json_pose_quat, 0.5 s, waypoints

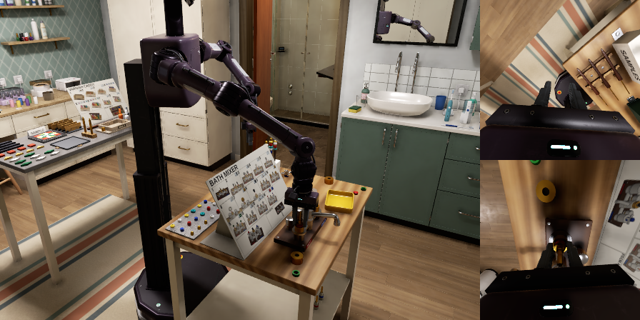R 573 -375 88, 0 0 -100, -96 29 0, 26. L 323 361 113, 0 0 -100, 33 -94 0, 35. Base. Camera 494 -1507 814, -11 91 -40, 99 12 -1
{"right": {"position": [0.573, -0.375, 0.088], "rotation": [0.001, 0.596, -0.803, 0.002], "gripper": 0.026}, "left": {"position": [0.323, 0.361, 0.113], "rotation": [0.000, 0.986, 0.169, -0.001], "gripper": 0.035}, "base": [0.000, 0.000, 0.000]}

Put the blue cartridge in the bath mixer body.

{"right": {"position": [0.572, -0.375, 0.110], "rotation": [0.000, 0.596, -0.803, 0.003], "gripper": 0.034}, "left": {"position": [0.324, 0.236, 0.115], "rotation": [0.001, 0.834, 0.551, -0.002]}}
